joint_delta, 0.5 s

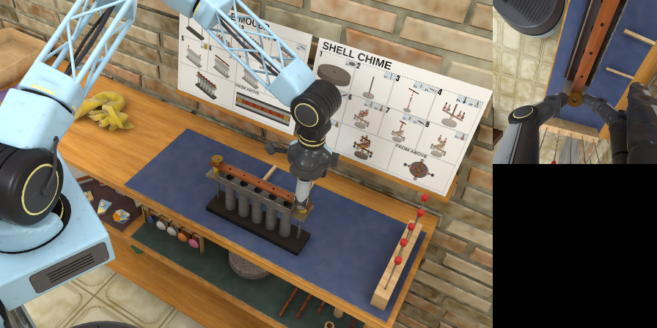R joints -36 62 -70 114 -109 -61 71, 654 -141 206, 1 0 -100, 77 64 0, 23, tips 0 -24 175, 30 104 173, 0 22 178, -30 95 176. Torso joints 594. Camera 79 -702 1078, 42 58 -70, 82 -57 1

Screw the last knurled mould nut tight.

R484546460502539454962485t500510497i500504497m500484494r500500500
